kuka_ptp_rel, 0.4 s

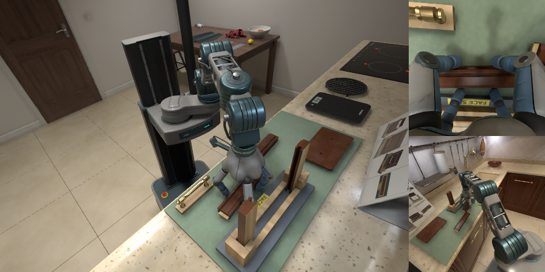R joints -61 82 43 60 -1 78 -84, 600 -28 978, 0 0 -100, 44 90 0, 79, tips 0 -49 157, 48 0 157, 0 49 157, -48 0 157. Torso joints 587. Base. Camera 899 -276 1500, -70 34 -63, 50 86 -9

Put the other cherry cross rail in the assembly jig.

PTP_REL {A1 -0.25, A2 0.25, A3 0.04, A4 0.35, A5 0.05, A6 -0.39, A7 -0.04}
GRIP(76.5)
SET_thumb({thumb_x 0.0, thumb_y 2.5, thumb_z 0.0})
SET_index({index_x -2.0, index_y 0.0, index_z 0.0})
SET_middle({middle_x 0.0, middle_y -3.0, middle_z 0.0})
SET_ring({ring_x 2.4, ring_y 0.0, ring_z 0.0})
